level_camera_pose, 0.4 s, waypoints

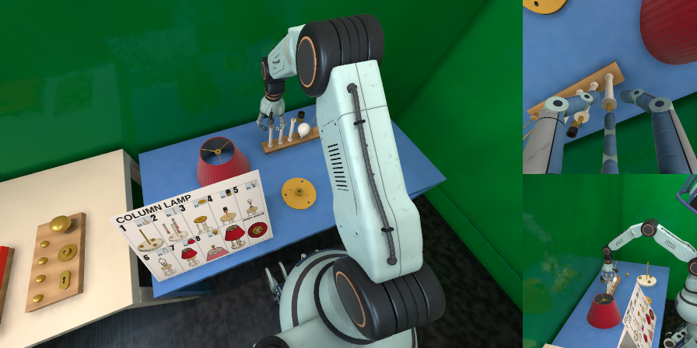R 41 641 587, 0 100 0, -79 0 61, 36, tips 0 -26 146, 22 13 147, -22 13 147. Base. Head -18 61. Camera 793, 0 87 49, 100 0 0
R510660397500600500421500561036t500500500i500500500m500500500 B500500500 E500500

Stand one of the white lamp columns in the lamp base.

R510663396500600500421500561036 E501500
